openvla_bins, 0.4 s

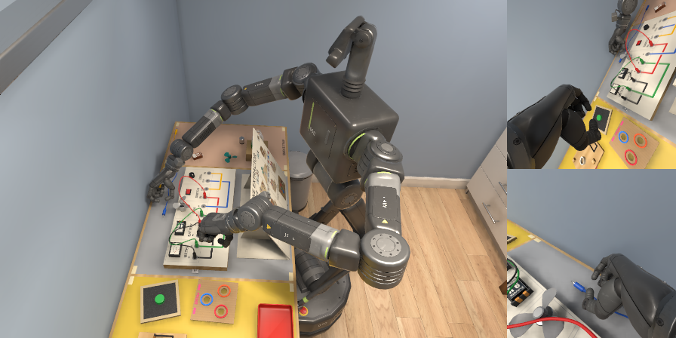R -358 132 1387, 11 96 24, -97 16 -19, 9, tips 17 30 107, 18 64 108, 6 43 74, -10 40 66, -21 39 60. L -114 210 1015, -19 79 59, 86 42 -29, 9, tips 18 -30 106, 18 -64 108, 6 -44 74, -10 -40 66, -21 -39 59. Base. Camera 1118, 4 -71 -70

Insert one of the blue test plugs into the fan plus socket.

128 148 128 127 133 136 27 128 127 128 128 128 128 128 128 128 128 128 128 128 128 128 128 128 128 128 128 128 25 128 128 128 128 128 128 128 128 128 128 128 128 128 128 128 128 128 128
